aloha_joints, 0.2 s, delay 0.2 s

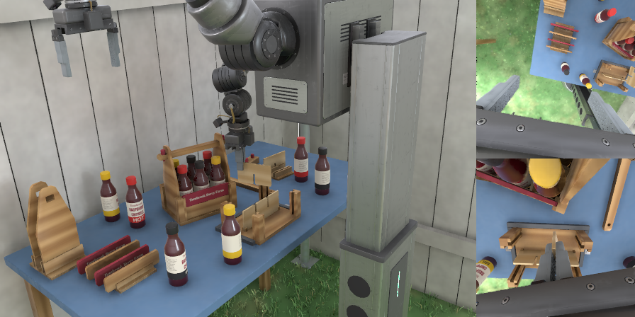R joints 82 -1 -114 108 -70 -15 3, 364 -21 169, 0 0 -100, 26 -96 0, 4. L joints -3 135 16 122 -71 42 137, 357 452 572, 0 0 -100, 0 -100 0, 110. Torso joints 920. Base. Camera -541 1003 741, 62 -69 -37, -76 -65 -5
[-0.056, 2.349, 0.279, 2.122, -1.233, 0.736, 2.390, 1.00, 1.424, -0.017, -1.986, 1.886, -1.221, -0.263, 0.050, 0.03, 0.920, 0.000, 0.000, 0.000]

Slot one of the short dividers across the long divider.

[-0.060, 2.350, 0.282, 2.122, -1.231, 0.735, 2.394, 1.00, 1.388, -0.180, -2.015, 1.852, -1.216, -0.275, 0.447, 0.00, 0.921, 0.000, 0.000, 0.000]
